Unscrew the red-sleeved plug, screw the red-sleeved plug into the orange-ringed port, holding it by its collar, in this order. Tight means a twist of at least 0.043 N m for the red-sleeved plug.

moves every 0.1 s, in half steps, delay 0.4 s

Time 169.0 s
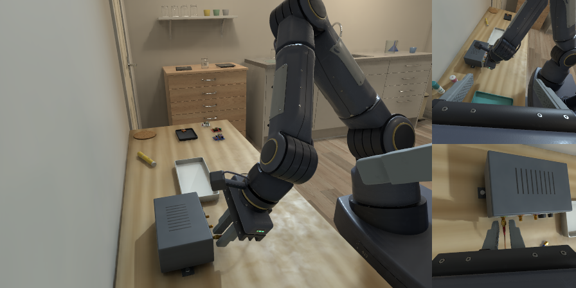C524 R495601362454589508477479595017e542498414 L539529308474556579593492537110e631486279

R500498496445500487500
R500500496448500489500
R502500498445500487500
R502496498443500487500
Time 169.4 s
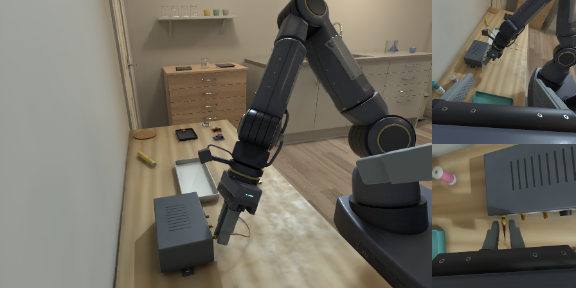C524 R496601361467586461477533592017e549500434 L539529308474556579593492537110e631486279

R500494500443500487500
R500496500445500487500
R502498500458500492483
R502498498
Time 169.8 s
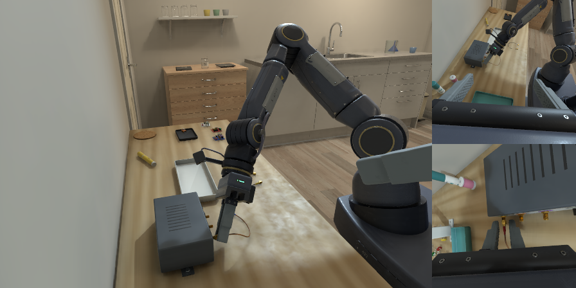C524 R496601360474567430482568571017e546524460 L539529308474556579593492537110e631486279

hold
hold
hold
hold
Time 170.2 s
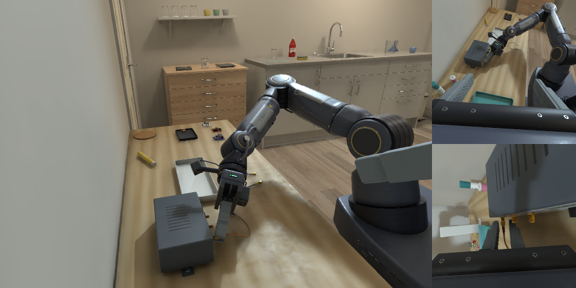C524 R495600361478545414487586549017e549553475 L539529308474556579593492537110e631486279

R502500500510500501500
R504502500532500506500
R504504500552500511500
R504506500563498513500e486310381
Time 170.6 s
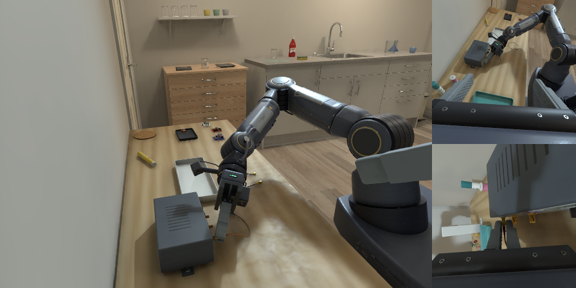C524 R495600360478546414487586549007e549553475 L539529308474556579593492537110e631486279

R504506502565498513500
R504504502559498513500e507372364
R504504502555498513500
R504504504557498513500e499444400
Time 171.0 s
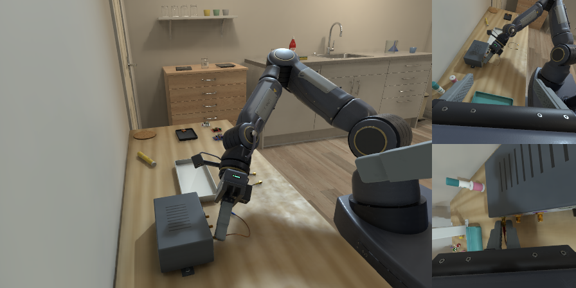C524 R495600361473569433482565574007e546521458 L540529308474556579593492537110e630486279

R502502504563500513500
R502502504569500516500
R502502506571500518500
R502500506573498518500
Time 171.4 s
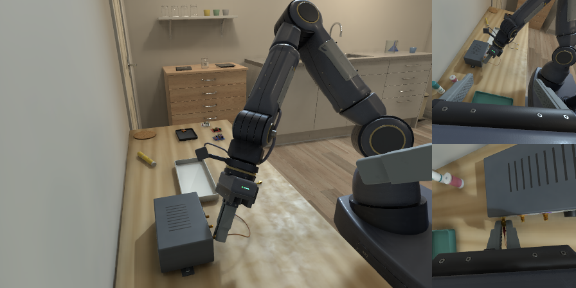C524 R495601361465588467476525594007e548500432 L539529308474556579593492537110e631486279

R502500506577498518500
R500498506577500518500
R500498506573500516500
R500496506567500516500
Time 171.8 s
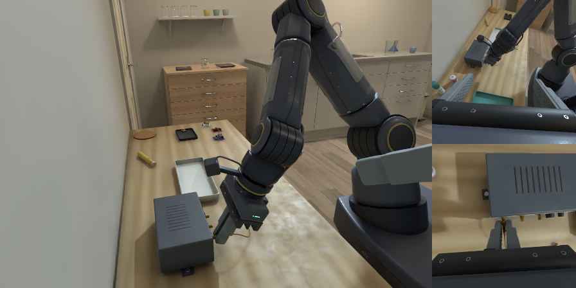C524 R495601362453587514477472593007e540500411 L539529308474556579593492537110e631486279

R502496504559500515500
R502496504544500510510
hold
hold
